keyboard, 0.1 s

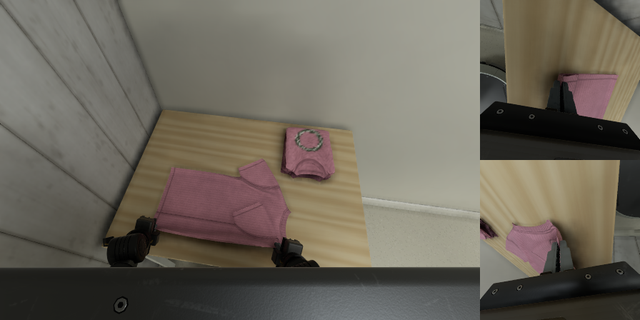R 125 791 153, -16 84 51, -25 47 -85, 4. L -301 791 217, -7 86 50, 21 -48 85, 3. Base. Head 0 58. Camera 826, 0 85 53, 100 0 0

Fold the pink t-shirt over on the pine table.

R> f2 s3 x4 L> f2 s2 x3
